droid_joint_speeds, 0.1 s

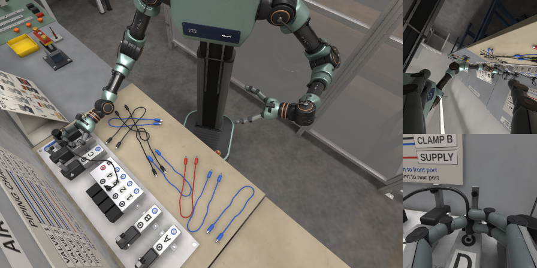R joints -3 28 68 57 20 61, 582 -537 913, 94 -34 -6, -34 -94 8, 4, tips 0 -12 130, 12 6 131, -12 11 131. L joints -14 51 116 -62 86 27, 302 187 1064, -23 -91 -35, 93 -10 -36, 126, tips 0 75 145, 12 -74 147, -12 -74 147. Torso joints 803. Base. Camera 898 126 1780, -50 -9 -86, -22 97 2

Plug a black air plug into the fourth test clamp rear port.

[-0.09, 0.07, 0.22, 0.53, -0.12, -0.45, 1.00, 0.000, -0.019, 0.012, 0.000, 0.000, 0.000, 0.000, 0.000, 0.000, -0.02, 0.02, 0.01, 0.02, -0.02, -0.02, 0.00, 0.000, 0.000, 0.000, 0.000, 0.000, 0.000, 0.000, 0.000, 0.000, 0.000, 0.000, 0.000, 0.00]
